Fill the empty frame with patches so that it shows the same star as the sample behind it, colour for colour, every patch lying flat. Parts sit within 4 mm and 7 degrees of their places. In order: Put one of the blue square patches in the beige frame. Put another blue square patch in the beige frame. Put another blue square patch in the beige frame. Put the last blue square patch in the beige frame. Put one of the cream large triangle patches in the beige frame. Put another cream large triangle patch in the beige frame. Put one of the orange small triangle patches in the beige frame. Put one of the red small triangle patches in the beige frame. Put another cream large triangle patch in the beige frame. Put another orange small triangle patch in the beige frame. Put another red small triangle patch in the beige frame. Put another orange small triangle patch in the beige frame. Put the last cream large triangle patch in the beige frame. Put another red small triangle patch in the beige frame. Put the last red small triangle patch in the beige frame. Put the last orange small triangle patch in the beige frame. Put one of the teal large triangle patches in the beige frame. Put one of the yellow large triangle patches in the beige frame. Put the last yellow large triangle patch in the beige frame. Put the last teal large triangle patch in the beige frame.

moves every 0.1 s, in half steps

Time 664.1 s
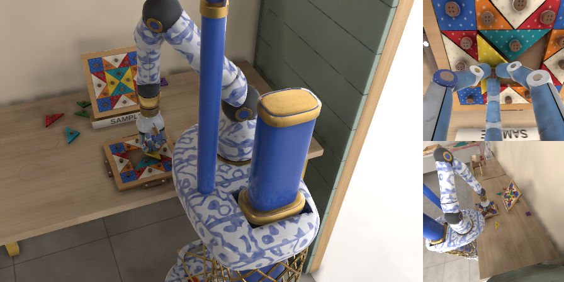C541 R457762537499600500401499513008t500488646i511506646m490506646e472625506

R497510500499500496500
R497510500
R498512501
R500510500
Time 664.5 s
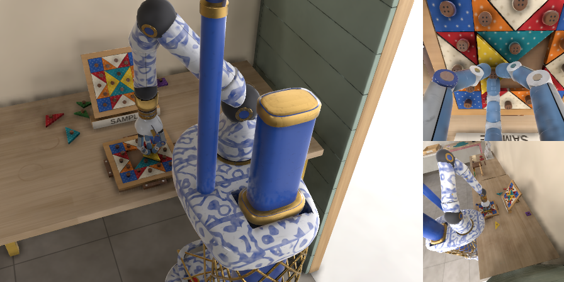C541 R456764537501600500401501513008t500488646i511506646m490506646e469628505

R502510499
R502510499
R503508500
R503502500
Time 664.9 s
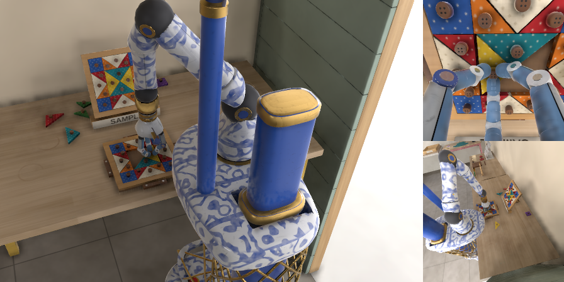C541 R456766537501600500401501513008t500488646i511506646m490506646e468629507

R504500499
hold
hold
R500500500t500509496i490493495m509494495
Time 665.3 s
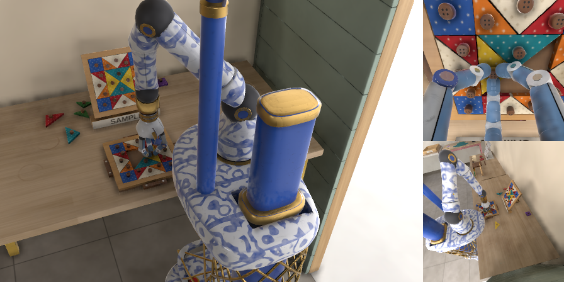C541 R457766537501600500401501513008t500488646i511506646m490506646e468629508

R500502500t500504498i496497498m504498498
Rt500499500i501500500m499500500
Ri501500500m499501500
R500500500t500498500i501501500m499501500
R500498500t500498500i502501500m498501500
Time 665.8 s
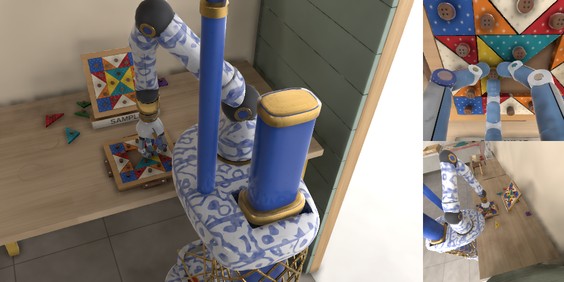C541 R457767537501600500401501513012t500486646i512507646m488507646e468629508

R500496500t500495500i504503500m496502500
R500490500t500492500i508505500m492505500
R500472500t500493500
R499458506502498499500
